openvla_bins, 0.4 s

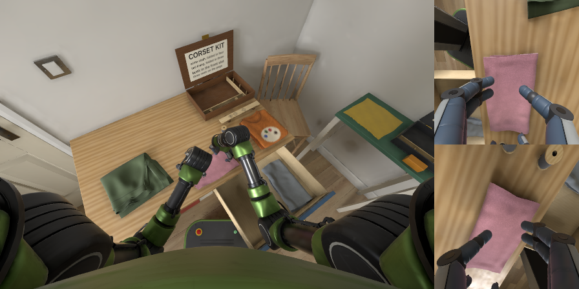R 24 54 840, 5 51 86, 89 37 -27, 48, tips 0 -34 146, 12 32 146, -12 32 146. L -91 120 803, 2 54 84, -45 -75 49, 42, tips 0 30 146, 12 -29 147, -12 -29 147. Base. Head 0 60. Camera 1647, 0 -50 -87

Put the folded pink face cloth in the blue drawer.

112 120 159 123 131 125 98 128 128 128 128 128 128 128 128 128 115 118 160 120 135 131 84 128 128 128 128 128 128 128 128 128 128 128 128 128 128
